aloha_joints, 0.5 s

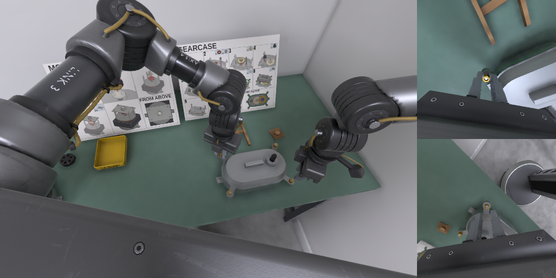R joints 96 31 -115 129 -69 -10 108, 395 -216 133, 1 0 -100, -97 23 -1, 20. L joints 91 1 -118 99 -62 -3 -11, 448 31 78, 1 0 -100, -31 -95 0, 19. Torso joints 845. Base. Head 11 57. Camera 119 13 677, 53 10 -84, 19 -98 0
[1.596, 0.014, -2.063, 1.725, -1.080, -0.055, -0.192, 0.18, 1.681, 0.541, -2.014, 2.252, -1.211, -0.169, 1.892, 0.18, 0.845, 0.000, 0.000, 0.000, 0.190, 0.998]

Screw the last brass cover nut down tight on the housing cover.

[1.535, 0.047, -1.948, 1.709, -1.197, -0.082, 0.671, 0.18, 1.691, 0.543, -2.010, 2.259, -1.215, -0.159, 1.897, 0.18, 0.840, 0.000, 0.000, 0.000, 0.189, 0.998]
